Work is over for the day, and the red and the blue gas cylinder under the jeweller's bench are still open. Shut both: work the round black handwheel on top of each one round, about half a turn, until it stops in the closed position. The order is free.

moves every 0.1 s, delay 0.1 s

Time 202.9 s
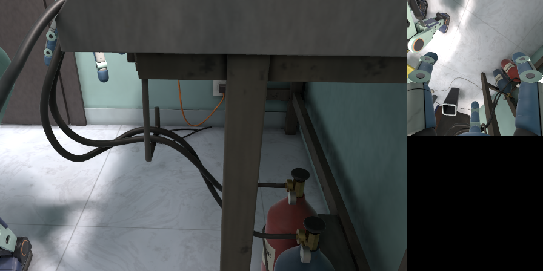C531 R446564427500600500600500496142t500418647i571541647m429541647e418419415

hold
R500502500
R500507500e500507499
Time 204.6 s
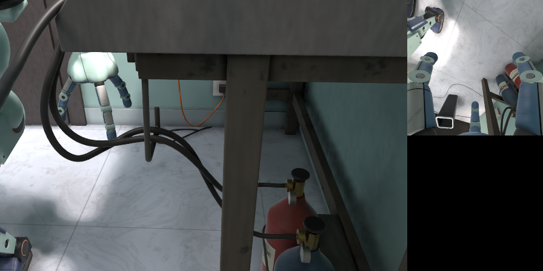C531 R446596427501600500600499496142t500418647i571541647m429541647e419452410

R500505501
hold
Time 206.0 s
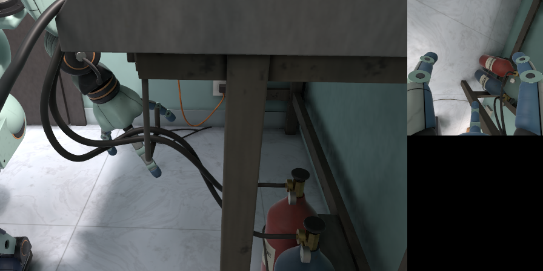C531 R475605415544586527589462475142t500418647i571541647m429541647e419470389

R547502496507500478500
R547500498505499477500
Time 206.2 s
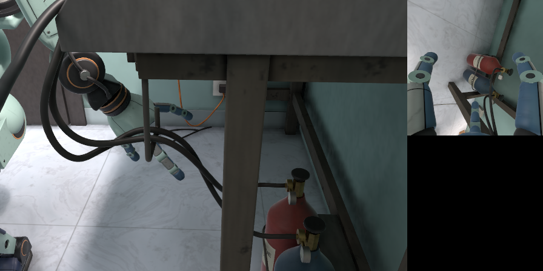C531 R486605414557576531582450473142t500418647i571541647m429541647e421476387

R546499499505499477500
R545499498504500477500
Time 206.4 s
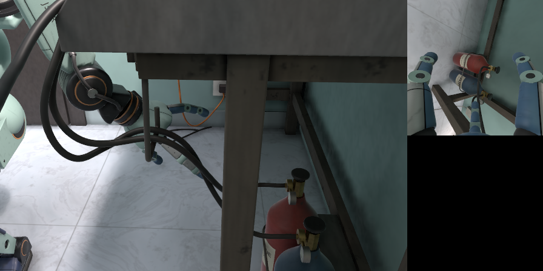C531 R496605414568565534573438471142t500418647i571541647m429541647e423483387

R544499498504501477500
R543498498503502477500
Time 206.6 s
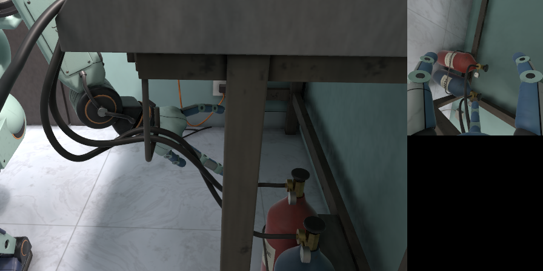C531 R506604413578552536562428469142t500418647i571541647m429541647e425491387

R542497497503503477500
R541497496502504476500
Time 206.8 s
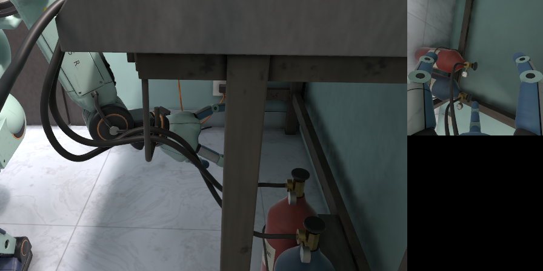C531 R515603413586537535549420467142t500418647i571541647m429541647e426500388

R540497496501505476500
R539495496499506476500
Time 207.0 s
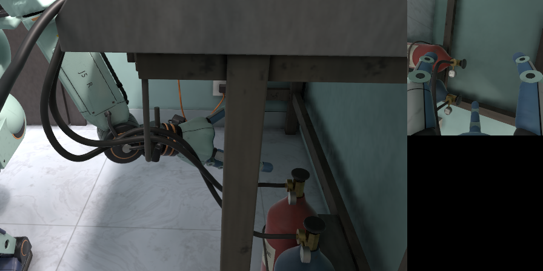C531 R524602411592522533533413464142t500418647i571541647m429541647e428510390

R539493497498507477500
R539492498495506480500
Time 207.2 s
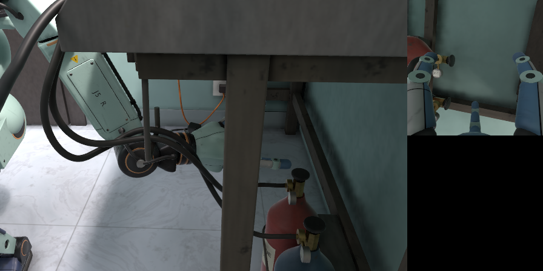C531 R533600410596506528516408465142t500418647i571541647m429541647e428521395

R538492498492505485500
R534492499490503492500
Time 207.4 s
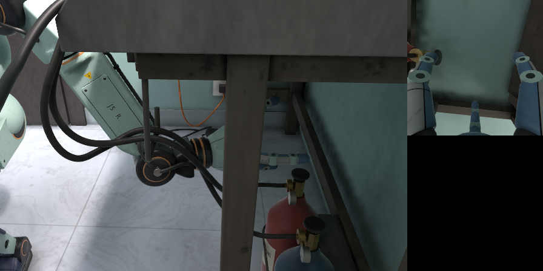C531 R541598409597497525504405470142t500418647i571541647m429541647e428531400

R531493500489502498500
R525495500490501502500
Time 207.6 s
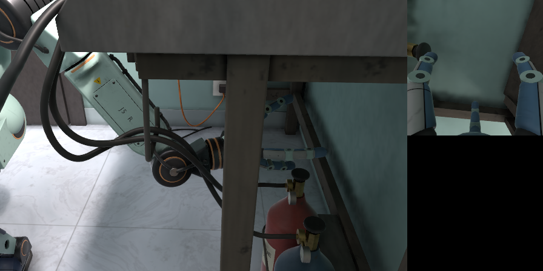C531 R548596409597496524502403478142t500418647i571541647m429541647e428535403

R517497501492500503500
R509499501
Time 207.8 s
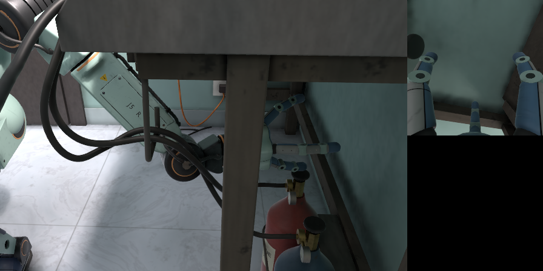C531 R552595409597500525504401484142t500418647i571541647m429541647e428536404

R504501501499500501500
R501502501
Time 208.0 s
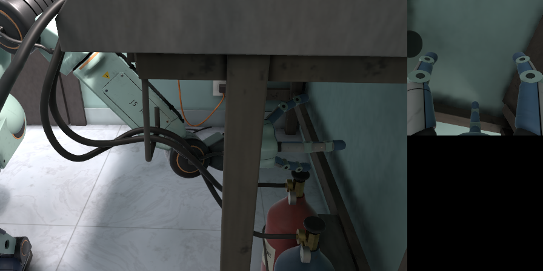C531 R552596409597501525505401485142t500418647i571541647m429541647e428537405

hold
hold
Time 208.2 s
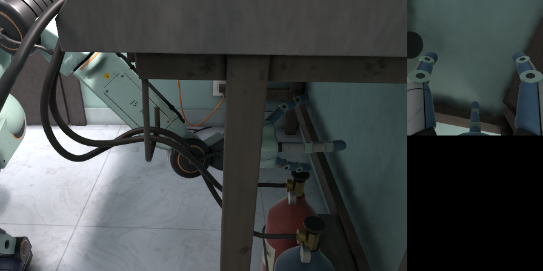C531 R552596410597501525505401484142t500418647i571541647m429541647e428537405

hold
R501508501499502503500
R502516502498504505500
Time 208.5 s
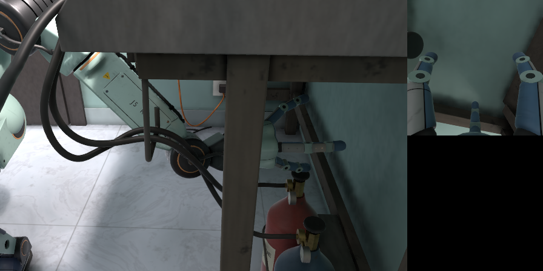C531 R553596410597501524505401485142t500418647i571541647m429541647e428537406

R501517502498504505500
R499515501499503504500
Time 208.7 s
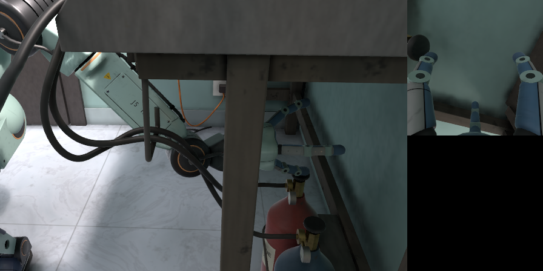C531 R553600410598505521509401486142t500421648i571541647m429541647e428539407

R497515501499501504500t500495498
R497514501499501503500t500489496
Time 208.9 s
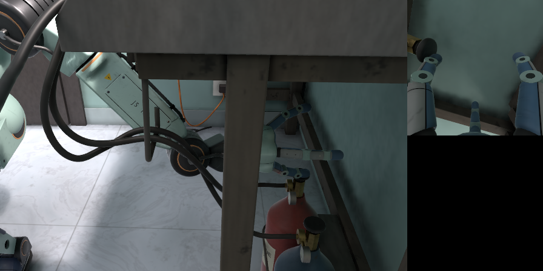C531 R553602410598508520511402486140t500430650i571541647m429541647e428539407

R498512501499500503500t500483495
R497512500t500477493
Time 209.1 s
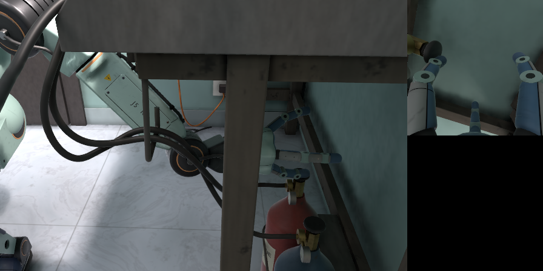C531 R552603410598509519512402487137t500434651i571541647m429541647e428539407

R495512500499499502500t500473491
R494512500499498502500t500469489
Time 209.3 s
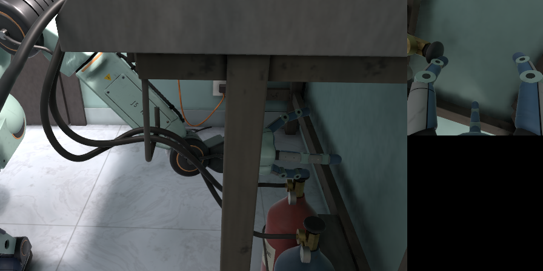C531 R552604410597510520513402487136t500436652i571541647m429541647e428539407

R493512500499497502500t500465487
R492512501500497502500t500462485
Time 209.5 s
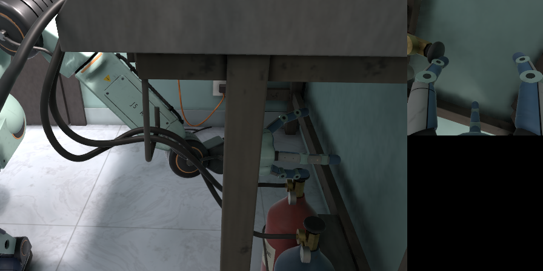C531 R552604410597509522512402487136t500436652i571541647m429541647e428539407

R490513502500496503500t500460482
R489514504500494504500t500458480
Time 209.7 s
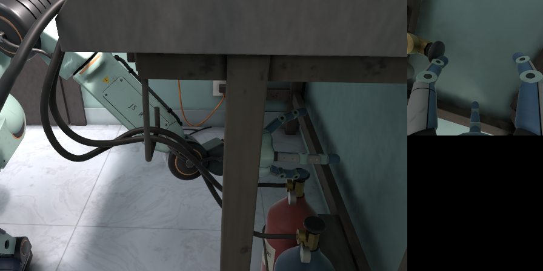C531 R551603410597508524512401487137t500434652i571541647m429541647e427539405

R489514507501494504500t500456477
R491515509501495504500t500454476
